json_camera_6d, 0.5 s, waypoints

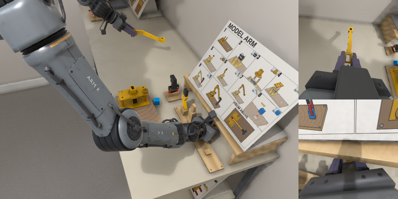R 282 111 977, 70 -5 71, 61 57 -56, 38. L -84 -357 1212, 73 38 57, 18 70 -69, 22. Base. Camera 793, 1 -70 -71
{"right": {"position": [0.282, 0.111, 0.977], "rotation": [0.380, -0.821, -0.426, 0.605, 0.569, -0.557], "gripper": 0.038}, "left": {"position": [-0.084, -0.357, 1.212], "rotation": [0.661, -0.606, -0.443, 0.179, 0.700, -0.691], "gripper": 0.022}, "base": [0.000, 0.000, 0.000]}

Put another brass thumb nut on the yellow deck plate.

{"right": {"position": [0.282, 0.111, 0.977], "rotation": [0.380, -0.821, -0.426, 0.605, 0.569, -0.557], "gripper": 0.000}, "left": {"position": [-0.084, -0.357, 1.212], "rotation": [0.660, -0.607, -0.443, 0.179, 0.700, -0.691], "gripper": 0.000}, "base": [0.000, 0.000, 0.000]}
